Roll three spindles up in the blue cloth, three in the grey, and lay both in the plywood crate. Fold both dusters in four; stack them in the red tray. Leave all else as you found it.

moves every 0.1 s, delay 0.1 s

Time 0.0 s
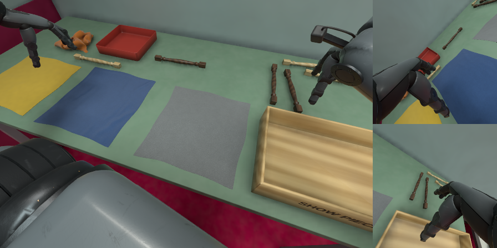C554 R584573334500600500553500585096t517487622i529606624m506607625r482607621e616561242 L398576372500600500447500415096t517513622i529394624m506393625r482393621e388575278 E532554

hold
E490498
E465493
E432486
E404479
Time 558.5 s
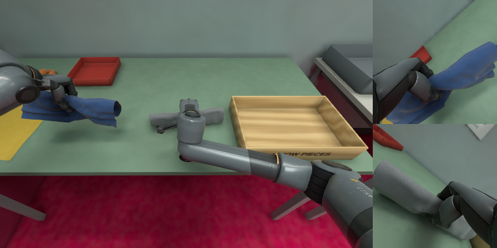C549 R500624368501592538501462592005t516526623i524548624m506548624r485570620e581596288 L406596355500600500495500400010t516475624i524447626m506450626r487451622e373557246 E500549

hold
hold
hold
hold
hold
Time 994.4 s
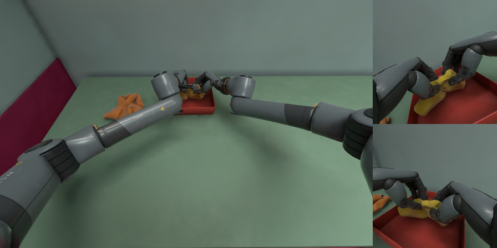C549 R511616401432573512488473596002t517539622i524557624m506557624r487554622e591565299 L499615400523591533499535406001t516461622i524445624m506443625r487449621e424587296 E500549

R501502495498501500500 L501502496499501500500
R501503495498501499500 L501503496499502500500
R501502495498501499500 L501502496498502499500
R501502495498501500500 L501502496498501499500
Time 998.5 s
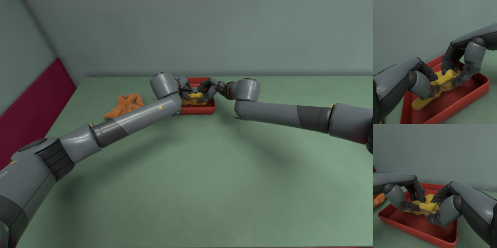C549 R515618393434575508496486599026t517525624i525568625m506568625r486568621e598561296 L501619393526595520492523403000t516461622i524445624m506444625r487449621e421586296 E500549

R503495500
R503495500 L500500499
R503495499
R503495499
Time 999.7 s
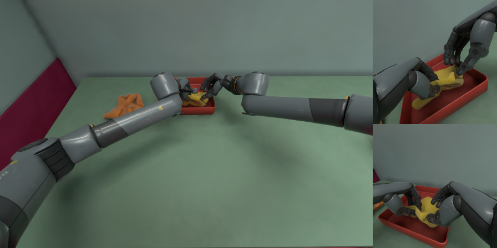C549 R520612393435575508496486599026t517525624i525568625m506568625r486568621e601554294 L501620392525595519492522403000t516461622i524445624m506444625r487449621e421586296 E500549

R504496500500500499500
R505496500 L500500499499500501500
R505496499500500499500
R504496499 L501501499499500501500
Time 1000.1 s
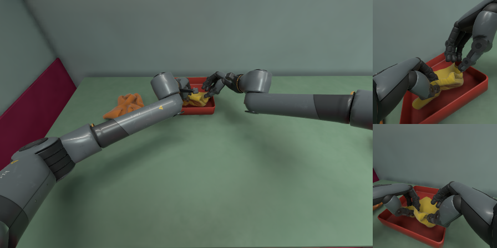C549 R522610392436576507496487599026t517525624i525568625m506568625r486568621e602551294 L501620392524595518492521403000t516461622i524445624m506444625r487449621e422586296 E500549

R503497499500499499500
R504497499499499498500 L500500500499500501500
R505496499 L500500500
R505496499500500499500 L500501499499500501500
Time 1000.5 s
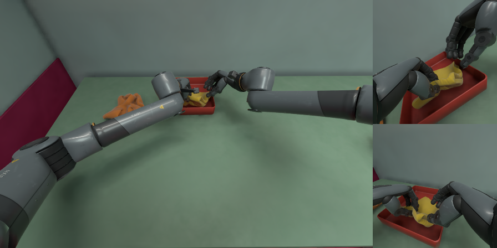C549 R523609392437577506495487599026t517525624i525568625m506568625r486568621e602546294 L501620392522596517491519402000t516461622i524445624m506444625r487449621e422586297 E500549

R505497499500500499500
R504497500500500499500 L501500499500500501500
R504496500500500499500 L501500499499500501500
R504497499499500498500 L500500499499500501500
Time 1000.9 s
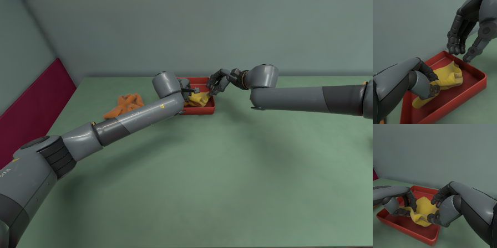C549 R525608392438578506494487599026t517525624i525568625m506568625r486568621e602543294 L502621392521596516491519402000t516461622i524445624m506444625r487449621e422585297 E500549

R505497499 L500500500
R505497499500499499500 L500500500499500501500
R505497499500499499500
R504496499500500498500 L501500499499500501500
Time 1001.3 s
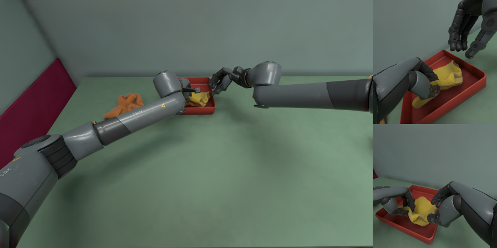C549 R528606391440579506494488599026t517525624i525568625m506568625r486568621e602539293 L502621392520597515491517402000t516461622i524445624m506444625r487449621e423585298 E500549

R504497499
R504496500500500499500 L500501499500500502500
R505497499 L500501499499500502500
R505496499500500499500
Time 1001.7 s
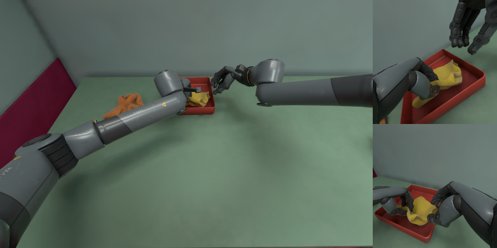C549 R530605391441581506494488599026t517525624i525568625m506568625r486568621e602536293 L502621391518597514491516402000t516461622i524445624m506444625r487449621e424584298 E500549

R505497499499499498500 L500500500499500501500
R504496499 L500501500
R504496500500500498500 L500501499499500501500
R505497500 L500501499
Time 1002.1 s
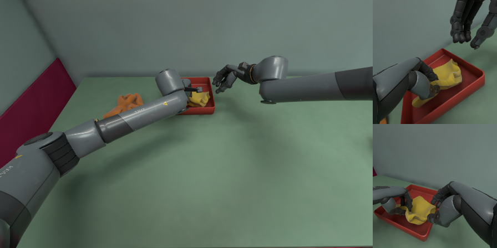C549 R532603391442582504492489599026t517525624i525568625m506568625r486568621e600531293 L502622391516598513490514402000t516461622i524445624m506444625r487449621e424584299 E500549

R505497499500500499500 L501500500499500501500
R504497499
R504497499499500499500 L500500499500500501500
R505497499499500498500 L500501499499500501500
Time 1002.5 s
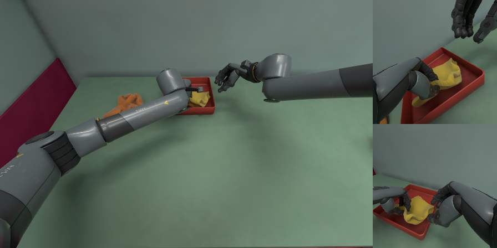C549 R534602391444583505492489599026t517525624i525568625m506568625r486568621e600529292 L502622391515598511490513401000t516461622i524445624m506444625r487449621e425583299 E500549

R504496499500499498500 L500501499499500501500
R504497499
R505497500500500499500 L501500499499500501500
R505497499 L501500499499500502500
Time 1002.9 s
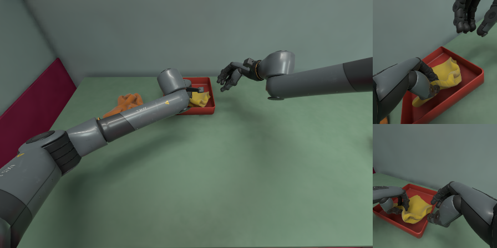C549 R536601390446584504492490599026t517525624i525568625m506568625r486568621e599524292 L502622391514598511490512401000t516461622i524445624m506444625r487449621e425583299 E500549

R504496499500500498500
R505497499 L500501500499500501500
R504496499499500499500 L500501500
R505497499499500499500 L500501499499500501500
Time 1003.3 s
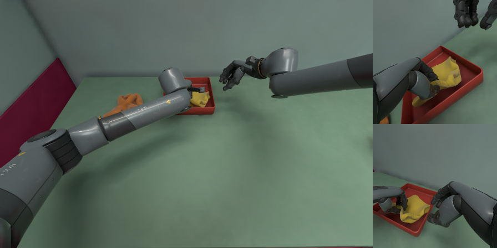C549 R538599390447585504491490599026t517525624i525568625m506568625r486568621e598521291 L502623390512599509490510401000t516461622i524445624m506444625r487449621e426583300 E500549

R504496500500499498500
R505497500 L500500500499499501500
R504497500e500497498
Re501500499
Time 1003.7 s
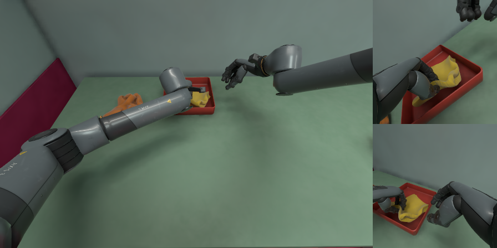C549 R540598390449586503491491599026t517525624i525568625m506568625r486568621e596517291 L502623390510599508490509401000t516461622i524445624m506444625r487449621e427582300 E500549

hold
hold
Li499509497
L500500501t502492497i500504498m500502498r500496500
L500500502t501502500i500496500m500496499r499492500
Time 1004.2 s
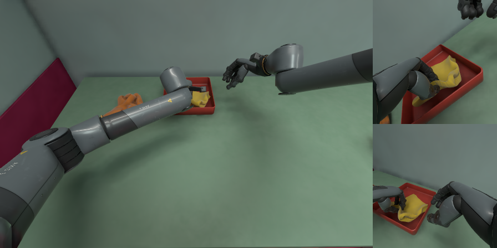C549 R541598390449586503491491599026t517525624i525568625m506568625r486568621e596517291 L502623390510599508491509401000t516461622i524445624m506444625r487449621e427582300 E500549

L500500502t501509502i501491501m500493500r499487500
L500500502t501510502i501491501m500493501r499492500
Lr499494500
Lt500503500i500498500m500498500r500498500
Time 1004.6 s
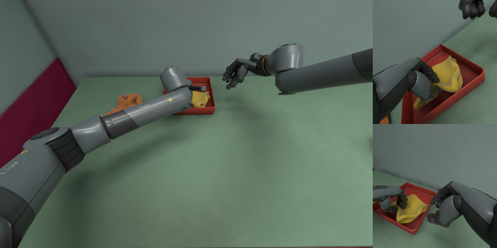C549 R541598390449586503491491599026t517525624i525568625m506568625r486568621e596517291 L502623391510599508491509401014t517468624i525437625m506437625r486438621e428582301 E500549

hold
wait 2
L500499500
L500498500498500501500
L501496501496500502500
